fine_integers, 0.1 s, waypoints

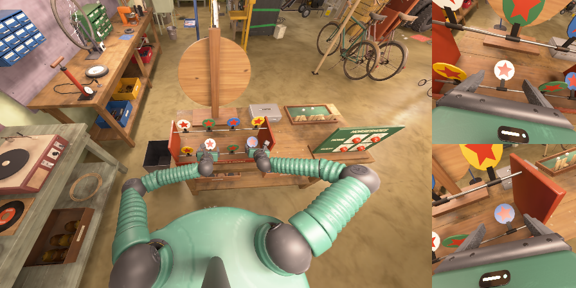R 561 -315 1053, 75 -18 -63, -23 -97 0, 100. L 579 -23 1054, 77 -10 -63, -14 -99 0, 100. Base. Head -7 57. Camera 104 -11 1830, 55 -7 -84, -12 -99 0
56113,-31539,105322,27349,-3261,12979,10000,57888,-2281,105442,27778,-1931,13276,10000,0,0,0,-1231,9872

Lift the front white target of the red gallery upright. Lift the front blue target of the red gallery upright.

59287,-32241,102576,27356,-3258,12974,10000,61192,-2741,102733,27786,-1934,13270,10000,-1,3,0,-1231,9873
